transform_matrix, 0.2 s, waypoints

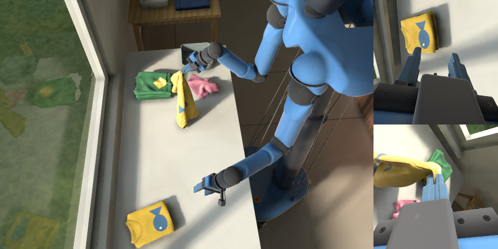R 516 -211 417, 69 -16 -70, 59 -43 68, 3. L 472 385 259, 57 -10 -82, -82 5 -57, 49. Base. Camera 497 988 1676, 1 -56 -83, -100 4 -5
right matrix: 0.410 0.595 0.691 0.516 0.889 -0.429 -0.159 -0.211 0.202 0.680 -0.705 0.417; gripper: 0.003
left matrix: -0.100 -0.819 0.565 0.472 -0.994 0.053 -0.099 0.385 0.051 -0.572 -0.819 0.259; gripper: 0.049
base: 0.000 0.000 0.000

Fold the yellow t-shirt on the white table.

right matrix: 0.393 0.611 0.687 0.516 0.888 -0.448 -0.110 -0.181 0.241 0.653 -0.718 0.401; gripper: 0.000
